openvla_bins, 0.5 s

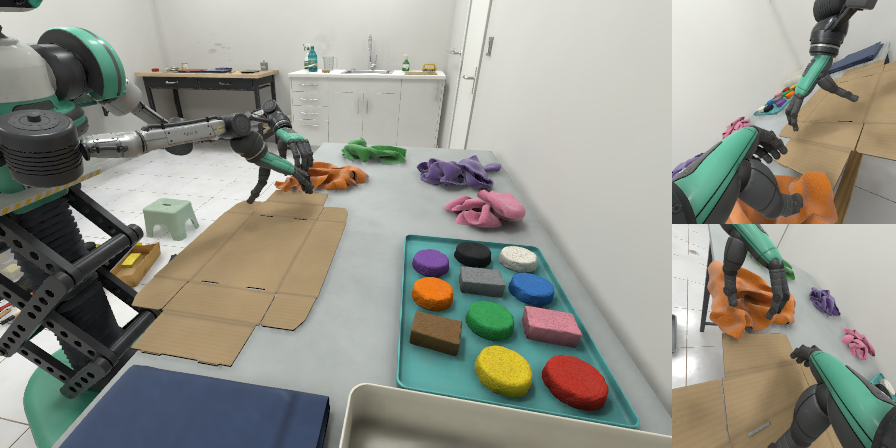R -148 -70 901, -2 89 46, 84 -23 49, 96, tips 15 -30 112, 21 124 112, 4 124 114, -13 125 109, -29 119 90. L -131 -162 1036, 8 99 9, -62 -2 79, 59, tips 15 -9 124, 21 -83 125, 4 -83 125, -12 -83 122, -28 -85 110. Base. Camera 1228, 0 -88 -47

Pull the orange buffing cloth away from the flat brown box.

128 128 128 128 128 128 255 128 128 128 128 128 128 128 128 128 128 128 128 128 128 128 146 118 131 169 73 123 155 128 128 128 128 128 128 128 128 128 128 128 128 128 128 128 128 128 128
